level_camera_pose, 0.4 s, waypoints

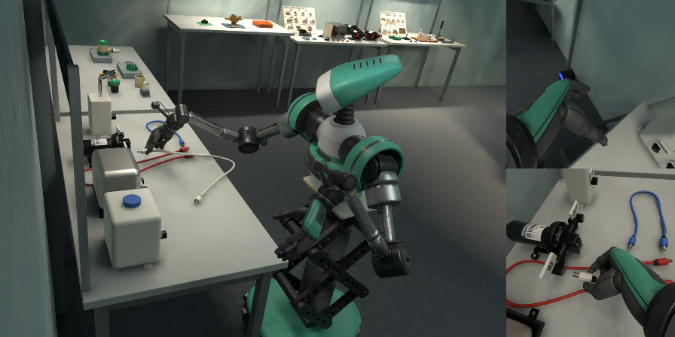R -319 846 1618, -42 79 -46, -35 32 88, 6, tips 14 33 124, 16 62 125, 6 45 62, -11 44 55, -23 42 51. L 159 691 944, -79 61 10, -8 -26 96, 96, tips 15 12 123, 21 -106 124, 4 -106 125, -13 -107 122, -28 -104 102. Base. Camera 918, 6 47 88, 99 -13 0
R420712655458579454465532588006t500500500i500500500m500500500r500500500l500500500 L540673486421561510492474596096t500500500i500500500m500500500r500500500l500500500 B500500500

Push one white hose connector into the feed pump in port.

R416711652459581458470532590000t503518494i502484494r500500501
